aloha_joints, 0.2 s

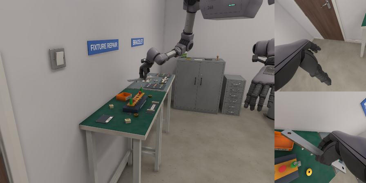R joints -25 18 103 -19 -89 110, 231 -473 153, 0 0 -100, -19 -98 0, 20, tips 14 30 124, 22 65 125, 5 65 125, -12 43 56, -28 40 50. L joints -20 22 121 13 -63 12, 381 347 240, 0 0 -100, -100 0 0, 96, tips 15 12 123, 26 -105 124, 5 -106 125, -16 -106 122, -40 -102 103. Torso joints 714. Base. Camera 1115 560 476, -59 -75 -30, -78 62 1
[-0.345, 0.383, 2.112, 0.233, -1.098, 0.217, 1.00, 0.015, 0.012, 0.123, 0.026, -0.105, 0.124, 0.005, -0.106, 0.125, -0.016, -0.106, 0.122, -0.040, -0.102, 0.103, -0.436, 0.314, 1.800, -0.332, -1.552, 1.911, 0.21, 0.014, 0.030, 0.124, 0.022, 0.065, 0.125, 0.005, 0.065, 0.125, -0.012, 0.043, 0.056, -0.028, 0.040, 0.050, 0.714, 0.000, 0.000, 0.000]

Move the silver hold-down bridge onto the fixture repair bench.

[-0.344, 0.381, 2.111, 0.231, -1.099, 0.216, 1.00, 0.015, 0.012, 0.123, 0.026, -0.105, 0.124, 0.005, -0.106, 0.125, -0.016, -0.106, 0.122, -0.040, -0.102, 0.103, -0.443, 0.351, 1.680, -0.252, -1.524, 2.075, 0.05, 0.019, 0.064, 0.109, 0.021, 0.047, 0.119, 0.005, 0.047, 0.117, -0.012, 0.044, 0.056, -0.027, 0.039, 0.051, 0.714, 0.000, 0.000, 0.000]
